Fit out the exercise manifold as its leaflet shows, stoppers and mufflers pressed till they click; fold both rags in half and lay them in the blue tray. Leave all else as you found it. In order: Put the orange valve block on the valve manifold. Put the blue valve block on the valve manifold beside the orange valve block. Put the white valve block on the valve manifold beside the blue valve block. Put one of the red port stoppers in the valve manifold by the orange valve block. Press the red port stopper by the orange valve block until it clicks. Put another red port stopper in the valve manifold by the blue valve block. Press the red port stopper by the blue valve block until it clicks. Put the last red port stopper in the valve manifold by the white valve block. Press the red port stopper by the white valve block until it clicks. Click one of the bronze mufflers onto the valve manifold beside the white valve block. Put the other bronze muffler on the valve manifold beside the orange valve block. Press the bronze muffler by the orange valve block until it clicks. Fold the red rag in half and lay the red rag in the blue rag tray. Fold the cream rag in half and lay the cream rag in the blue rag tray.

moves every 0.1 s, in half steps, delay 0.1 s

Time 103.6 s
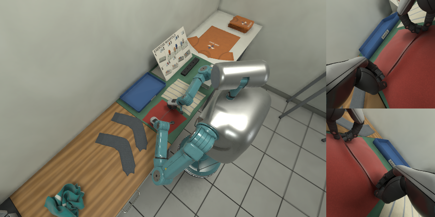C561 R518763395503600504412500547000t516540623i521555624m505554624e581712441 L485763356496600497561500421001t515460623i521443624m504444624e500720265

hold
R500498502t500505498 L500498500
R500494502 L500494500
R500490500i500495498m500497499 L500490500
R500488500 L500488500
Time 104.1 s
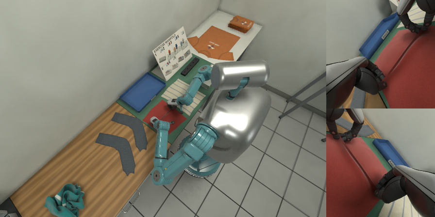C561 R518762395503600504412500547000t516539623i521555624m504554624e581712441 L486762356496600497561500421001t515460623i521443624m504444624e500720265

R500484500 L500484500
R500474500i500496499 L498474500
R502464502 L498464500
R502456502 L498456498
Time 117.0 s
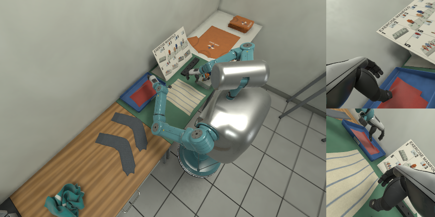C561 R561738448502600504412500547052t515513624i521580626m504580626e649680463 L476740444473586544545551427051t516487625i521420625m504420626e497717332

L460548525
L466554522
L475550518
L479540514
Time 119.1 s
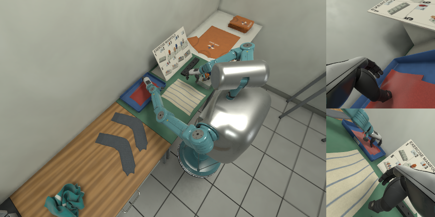C561 R560738448502600504412500547063t515508624i521586626m504586626e649680463 L463757455472585545544553427051t515486625i521420625m504420626e504710348

L509486487
R496500500 L505468486
R476502500 L504446476
R452502504502498502500 L505434462498500498500
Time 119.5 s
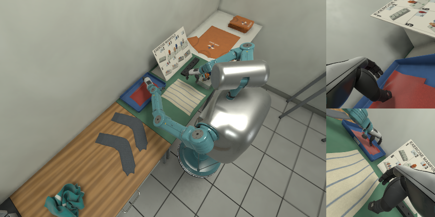C561 R560738448502600504412500547064t515508624i521586626m504587626e648680463 L465752451472585545544553427051t515486625i521420625m504420626e500712342

R425502506502496502500 L497448438490498493500
R407504507502496502500 L490468415483496489500e439478425
R397504506502496502500e403520513 L485482401481494487500e444476422
R395504506502496502500e403514507 L484486396481494487500e452476420
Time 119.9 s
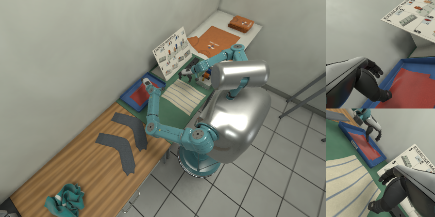C561 R543739449501600505411499545064t515508624i521586626m504587626e634685466 L464743436476589538548545425051t515486625i521420625m504420626e489710328

R395504506502496502500 L484488396481494487500e460476423
R395504508502494504500 L486490399481494487500e468474425
R393504508502494504500 L485490407481496487500
R395506508502496504500 L486490417483496489500
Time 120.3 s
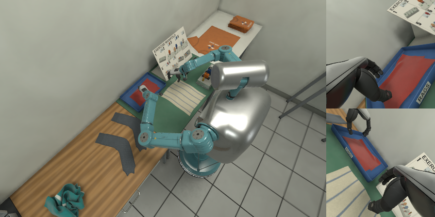C561 R520740451499600506409497542064t515508624i521586626m504587626e614688466 L462741414483595525555530422051t515486625i521420625m504420626e480705311

R397516510502496504500 L489494439489496491500
R398524516 L491496461492498493500
R402536521502498502500 L495498482
R410548523 L498498494
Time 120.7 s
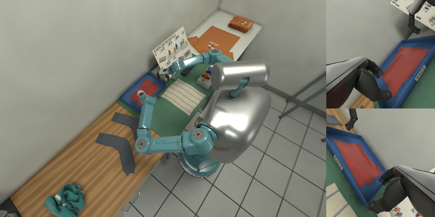C561 R498744453498600506408496539064t515508624i521586626m504587626e595690460 L460739402488598517557521421051t515486625i521420625m504420626e477701301

R420552522e429514455
R432548521
R448534518
R467524514
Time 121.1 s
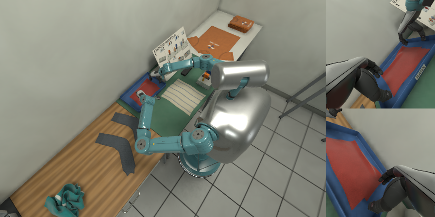C561 R482753458498600507408496539064t515508624i521586626m504587626e579693451 L460739402488598517557521421051t515486625i521420625m504420626e477701301

R485512507
hold
R500502502
hold
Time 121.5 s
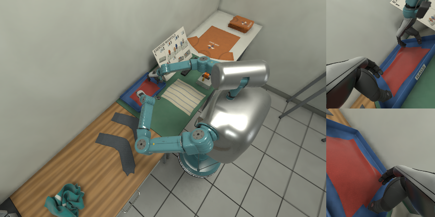C561 R479755459498600507408495539064t515508624i521586626m504587626e574695447 L460739402488598517558521421051t515486625i521420625m504420626e477701301

hold
hold
R494512504
R489526507
R490526505
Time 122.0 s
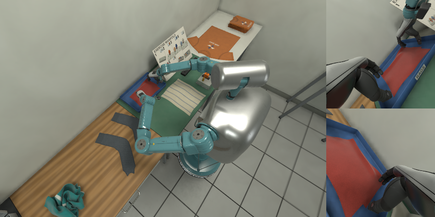C561 R478757459497600507408495539064t515508624i521586626m504587626e574695446 L460739402488598517557521421051t515486625i521420625m504420626e477701301

R496518504
R498512500
R500512500
hold
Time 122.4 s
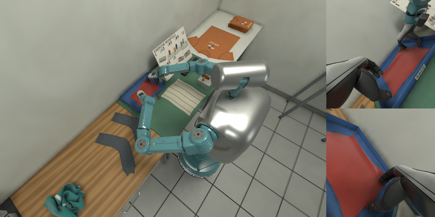C561 R477761460497600507408495539064t515508624i521586626m504587626e571697443 L460739402488598517558521421051t515486625i521420625m504420626e477701301

hold
R500506502t501498500i500503499m500502499
R498506502500502500500t501491500i500508500m500508500
R498506504500504500500t501484500i500513500m500513500
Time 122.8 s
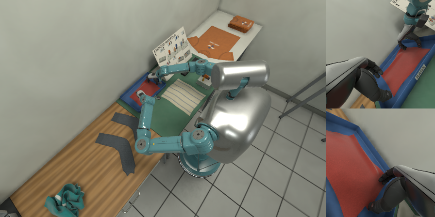C561 R477761460498600507408495539065t515507624i521586626m504587626e571697442 L460739402488598517558521421051t515486625i521420625m504420626e477701301

R496506504500506500500t501477496i500513500m500517500
R496506504t502479494i500509499
R496504506500504500500t502486494i500507499
R494502506500504500500
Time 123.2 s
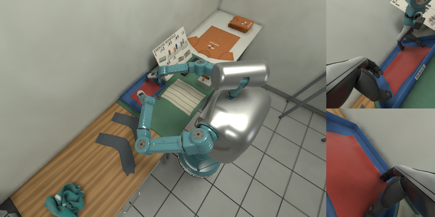C561 R476762461498600507409496542096t516485622i521601625m504604626e569697441 L460739402488598517558521421051t515486625i521420625m504420626e477701301

R494500504500504500500t500502501i500504499
R494498504500504500500t499507504
R494498504500504500500t499508504
R494500504t499506503
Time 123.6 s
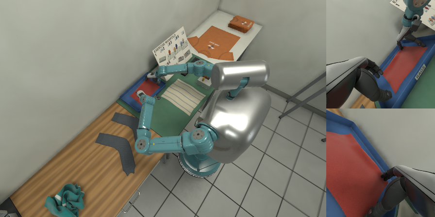C561 R475762462499600506411496545096t516482620i522606624m504606625e567697439 L460739402488598517558521421051t515486625i521420625m504420626e477701301

R496502506500502500500t499505501i500499500
R496502506500504500500t500504501
R494502504t500504501
R494502504500502500500
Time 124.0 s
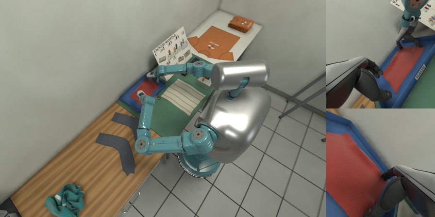C561 R474762463499600506412497547096t515487622i522605624m504606625e565696436 L460739402488598517558521421051t515486625i521420625m504420626e477701301

R496502504
hold
hold
hold
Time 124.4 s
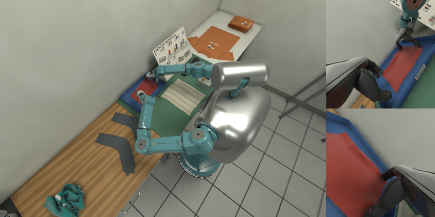C561 R473762463500600506412497547096t515488623i522606624m504606625e563696434 L460739402488598517558521421051t515486625i521420625m504420626e477701301

hold
hold
hold
Rt501502500
Rt501503500
hold
Rt501503500
hold
hold
Rt500502501
hold
hold
hold
Rt500501500
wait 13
R500496502t500512503i500490502m500494500
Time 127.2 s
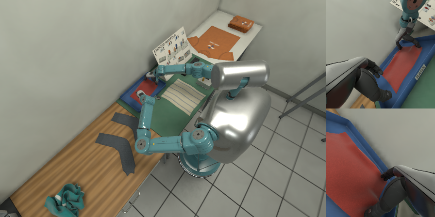C561 R473762463500600506412497547096t516492623i522606624m504606625e563696434 L460739402488598517558521421051t515486625i521420625m504420626e477701301

R502486504t499517502i500484501m500489500
R502466504t499516501i500485501m500488500
R504446502i500488500m500488500
R514424499t500507499i500489500m500488500
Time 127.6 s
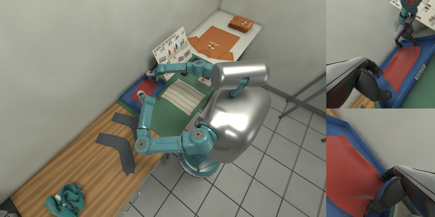C561 R473757464500600506412497547070t515508625i521590625m504595625e565694437 L460739402488598517557521421051t515486625i521420625m504420626e477701301

R529416492t500501500i500495500m500488500e543462561 L504500500
R556432478t500502500i500495500m500494500e563468571 L520500504498498500500
R581460462498500498500t500502500m500495500 L540500505496498500500
R598476457t500506500i500495500m500499500 L564498509494500498500
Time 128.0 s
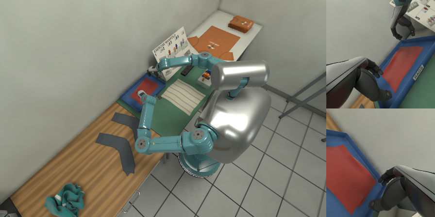C561 R482742460499600507412496547057t515511624i521582625m504583625e575688449 L463739402488598516558520421051t515486625i521420625m504420626e477701301

R604480458t501522497i499486498m500493499 L581498510492500497500
R607486462t500501500i500499500m500499500 L591498511492498497500
R611492470498500496500i500503500m500499500e585494537 L595498513492498497500e510508549
R612496480e588490531 L597498513490498495500
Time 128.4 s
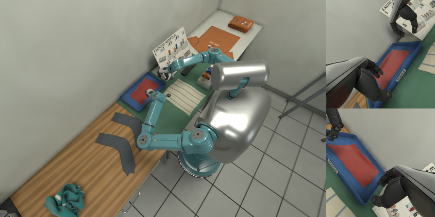C561 R504738452499600506412496547040t515522624i521574625m504579625e593688461 L480739404490599511559515421051t515486625i521420625m504420626e479704308

R613500489e594490525 L597496513490498495500
R615502491496500496500t500498500 L597498513490500495500
R615502493 L597498513490500497500
R613502493 L597498511490498497500
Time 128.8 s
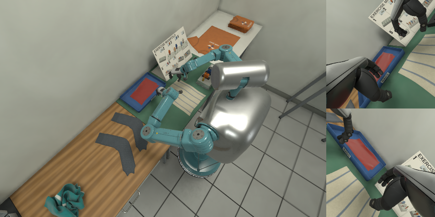C561 R528737449501600506412498548050t515514624i521579625m504580625e614686466 L501738407493600505560508420051t515486625i521420625m504420626e483706320

R613502493 L595498511492498495500
R607502494 L587498511492500495500
R597502493 L577498510494500498500
R575502496 L558498508494500498500
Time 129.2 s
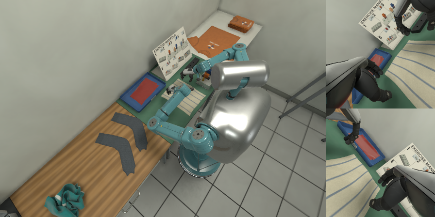C561 R551738448501600505412498548051t515514624i521579625m504580625e636683466 L521738409495600499561502421051t515486625i521420625m504420626e491709334

R550502498498500496500 L538500505
R524500498 L518500501
hold
R500500500500500500500
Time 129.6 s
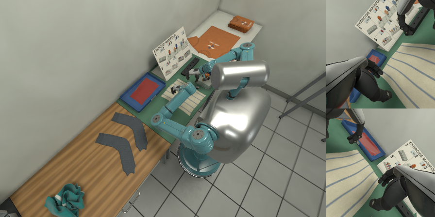C561 R561738447502600505412500547051t515514624i521579625m504580625e648680463 L528738409496600497561500421051t515486625i521420625m504420626e496710340

hold
hold
R500524500 L500524500e498502494
R500548500 L500548500
R500568498 L498568500
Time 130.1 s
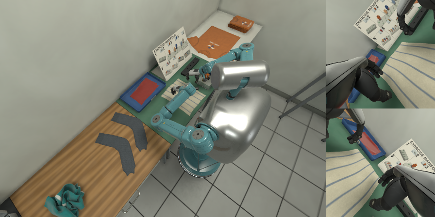C561 R561741447503600505412500548051t515514624i521579625m504580625e648680463 L528741409496600497561500421051t515486625i521420625m504420626e496710339

R500576498 L498576498
R500572498e486524501 L500572498
R500562498 L500562500
R498546500 L500546500
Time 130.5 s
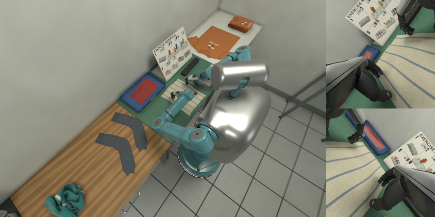C561 R561756447503600505412500547051t515514624i521579625m504580625e646686463 L528756409496600496561500421051t515486625i521420625m504420626e498716335

R500532500 L500530498e502504494
R502520500 L500520500
R500514500 L500514500
L500508500
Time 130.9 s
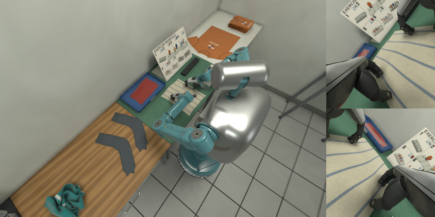C561 R561762447502600505412500547051t515514624i521579625m504580625e644689462 L528762409496600497561500421051t515486625i521420625m504420626e499718334

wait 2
R500506500t501506500i500495500m500495500 L500506500t500494500i500505500m500506500
Rt501512500i500489500m500489500 Lt500489500i500511500m500511500
Ri500488500m500488500 Lt501488500i500512500m500512500
Rt501500500i500488500m500488500 Lt501500500i500512500m500512500
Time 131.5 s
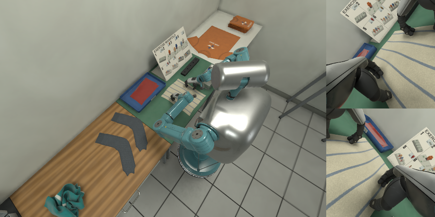C561 R560763447502600505412500547047t514514624i521577625m504575625e644689462 L528762409496600497561500421046t514485625i521423625m504425626e499718333

Rt502509499i500495499m500498500 Lt501490498i500507499m500503499
Rt503528493i499485495m500494497 Lt503472492i499518495m500507497
Rt505544485i499476491m500491495 Lt505457484i499527491m500511495
R500506504t506546482i499476491m501488495 Lt505462483i499528490m500513495
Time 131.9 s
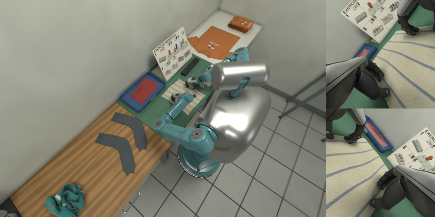C561 R560763447503600504412500547034t514517624i521567625m504566625e644689462 L528763410496600498561501421025t515473623i521431625m504435625e499718333

Rt504528487i499484494m501489497 Lt503477489m500511496
Rt503521490 Lt502482492i500515495m500507498
Rt503518492i500486495m500495500 Lt501486494i500513495m500506499
Rt503514495i501487497m500496500 Lt501490497i500511497
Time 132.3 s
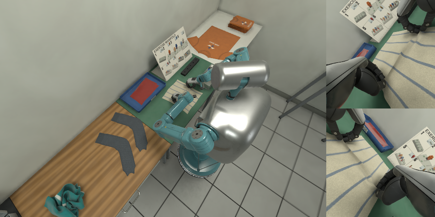C561 R560763447502600505412500547000t515543619i519556622m505555621e644689462 L528763409496600497561500421000t517456619i520442623m504443622e499718333

Rt502509498i501491498m500497501 Lt499496499i499508498m501504500
Rt500504500i500494499m500499501 Lt499499501i500505499m501502500
Rt500501501i500495500 Lt499502502i500503500
Rt500500501i500496500 Li500503500m500502500
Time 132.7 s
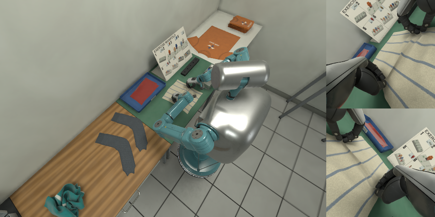C561 R560763447502600505412500547000t516543621i521556624m505554623e644689462 L528763409496600497561500421000t517457621i521443624m504444624e499718333

R502502502t500501500 L500502500t499500500i500504499
Ri499495499m499498501 L500500500t499498499m500502500
R502502500 Li500504499
Rt500503499
Ri500495498m500498499
